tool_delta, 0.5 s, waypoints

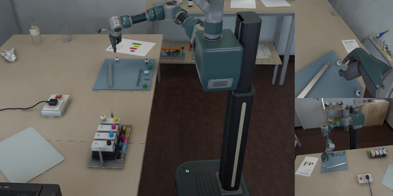R -247 895 1826, 0 100 -1, -26 1 97, 12, tips 15 28 124, 15 66 126, 7 43 74, -10 40 66, -21 39 60. Base. Camera 1768, -3 57 82, 100 5 0

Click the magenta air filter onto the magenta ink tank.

R487549561499500511501t500500500i500500500m499500499r500500500l500500500 B500500500
